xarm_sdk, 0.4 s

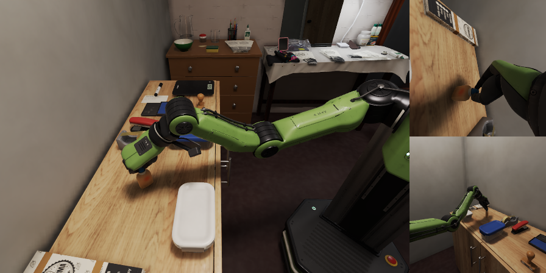R 672 -525 890, -5 -50 -87, 99 -11 0, 4, tips 15 33 125, 16 59 126, 6 44 68, -10 41 61. Camera 795 -100 1327, -51 -58 -64, -74 67 -3
arm.set_servo_cartesian([671.7, -525.0, 889.6, 179.8, 29.9, 83.7])
arm.set_gripper_position(33)
arm.move_thumb(15.4, 32.6, 124.6)
arm.move_index(15.9, 58.9, 126.2)
arm.move_middle(6.4, 43.6, 68.3)
arm.move_ring(-10.0, 41.2, 60.7)

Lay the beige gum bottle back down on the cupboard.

arm.set_servo_cartesian([694.7, -519.3, 890.4, 180.1, 18.0, 77.0])
arm.set_gripper_position(0)
arm.move_thumb(15.9, 37.6, 123.5)
arm.move_index(16.6, 54.1, 124.9)
arm.move_middle(6.3, 43.5, 68.8)
arm.move_ring(-10.0, 40.8, 61.0)
